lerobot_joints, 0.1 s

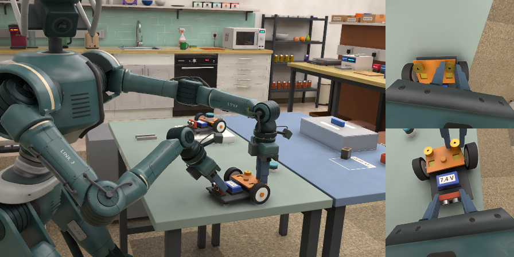R joints 47 11 -62 99 -150 74 29, 492 81 53, 48 42 -77, 65 -76 -1, 45. L joints 82 13 -84 46 -99 87 58, 618 139 64, 0 0 -100, 43 -90 0, 24. Torso joints 356. Base. Camera 640 -1035 535, -20 94 -27, 98 21 3
{"right_j1.pos": 47.1, "right_j2.pos": 11.4, "right_j3.pos": -62.4, "right_j4.pos": 99.4, "right_j5.pos": -149.6, "right_j6.pos": 73.9, "right_j7.pos": 29.2, "right_grip.pos": 41, "left_j1.pos": 81.6, "left_j2.pos": 13.5, "left_j3.pos": -83.8, "left_j4.pos": 46.0, "left_j5.pos": -98.9, "left_j6.pos": 87.3, "left_j7.pos": 57.6, "left_grip.pos": 22, "t1.pos": 355.6, "forward.pos": 0.0, "left.pos": 0.0, "turn_left.pos": 0.0}

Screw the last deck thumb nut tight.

{"right_j1.pos": 47.2, "right_j2.pos": 11.4, "right_j3.pos": -62.4, "right_j4.pos": 99.3, "right_j5.pos": -149.6, "right_j6.pos": 73.9, "right_j7.pos": 29.1, "right_grip.pos": 37, "left_j1.pos": 81.9, "left_j2.pos": 13.5, "left_j3.pos": -84.6, "left_j4.pos": 45.8, "left_j5.pos": -98.1, "left_j6.pos": 86.8, "left_j7.pos": 30.1, "left_grip.pos": 17, "t1.pos": 355.5, "forward.pos": 0.0, "left.pos": 0.0, "turn_left.pos": 0.0}
